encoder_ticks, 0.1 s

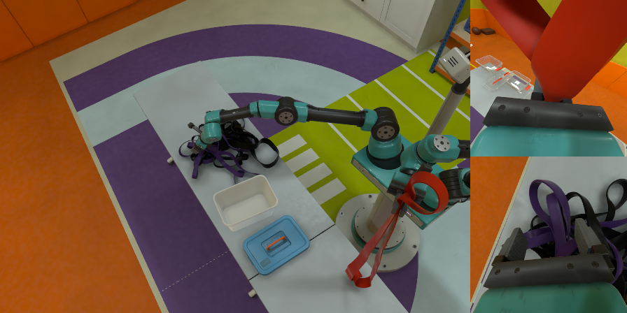R joints 37 63 28 145 -44 32, 758 -772 117, 32 -49 -81, -84 -53 -1, 84. L joints -33 4 83 84 -59 72, 561 226 761, 90 44 -4, 44 -90 0, 11. Camera 1119 397 1805, -24 -49 -84, -82 57 -10
2469,2762,2371,3702,1543,2415,84,1667,2090,2994,3006,1378,2868,11

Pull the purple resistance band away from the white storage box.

2475,2785,2364,3695,1563,2423,84,1667,2090,2993,3005,1377,2867,7
